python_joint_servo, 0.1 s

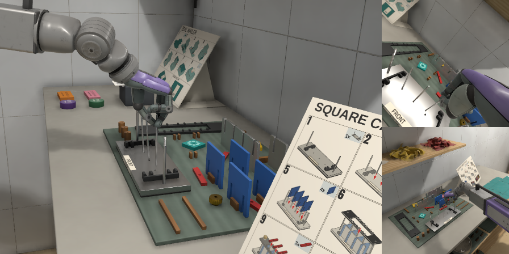R joints 25 84 123 26 -47 -40, 726 -234 938, 11 0 -99, 99 5 11, 0, tips 17 45 118, 17 59 122, 5 51 121, -9 31 78, -19 32 70. Torso joints 690. Base. Camera 388 -1070 1229, 43 84 -32, 90 -44 4
arm.servo_j([0.438, 1.463, 0.123, 0.453, -0.815, -0.693])
arm.gripper.move(0.000)
arm.move_thumb(0.017, 0.045, 0.118)
arm.move_index(0.017, 0.059, 0.122)
arm.move_middle(0.005, 0.051, 0.121)
arm.move_ring(-0.009, 0.031, 0.078)
arm.move_little(-0.019, 0.032, 0.070)
torso.move(0.690)
base.move(0.000, 0.000, 0.000)

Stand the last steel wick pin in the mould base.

arm.servo_j([0.444, 1.461, 0.123, 0.458, -0.817, -0.702])
arm.move_thumb(0.017, 0.047, 0.117)
arm.move_index(0.017, 0.058, 0.121)
arm.move_middle(0.005, 0.050, 0.121)
arm.move_little(-0.018, 0.033, 0.071)
